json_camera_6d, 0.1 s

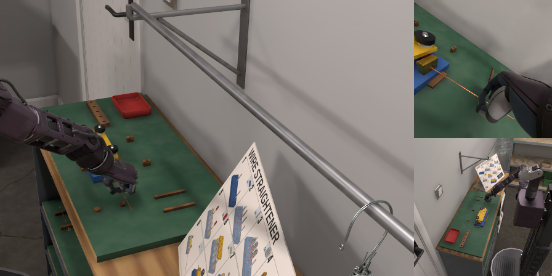R -201 130 1424, -9 80 59, 93 -14 33, 0, tips 14 34 90, 16 43 92, 5 36 58, -8 35 52, -18 34 47. Base. Camera 841, 3 -88 -47
{"arm": {"position": [-0.201, 0.130, 1.424], "rotation": [-0.351, -0.581, 0.735, 0.932, -0.140, 0.334], "gripper": 0.000, "thumb": [0.014, 0.034, 0.090], "index": [0.016, 0.043, 0.092], "middle": [0.005, 0.036, 0.058], "ring": [-0.008, 0.035, 0.052], "little": [-0.018, 0.034, 0.047]}, "base": [0.000, 0.000, 0.000]}

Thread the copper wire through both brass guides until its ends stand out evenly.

{"arm": {"position": [-0.210, 0.121, 1.442], "rotation": [-0.351, -0.581, 0.734, 0.932, -0.140, 0.335], "gripper": 0.000, "thumb": [0.016, 0.037, 0.088], "index": [0.017, 0.039, 0.089], "middle": [0.005, 0.036, 0.058], "ring": [-0.008, 0.035, 0.052], "little": [-0.018, 0.034, 0.047]}, "base": [0.000, 0.000, 0.000]}
